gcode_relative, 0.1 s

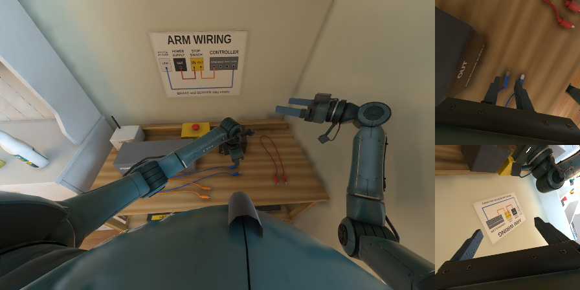R 566 -165 332, 51 83 -23, -81 55 20, 110. L 508 -20 65, 7 -17 -98, -93 -36 -1, 30. Base. Camera 107 10 611, 66 9 -75, 13 -99 0

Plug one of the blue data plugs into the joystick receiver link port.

T2 G91 G1 X-0.5 Y-0.7 Z-0.5
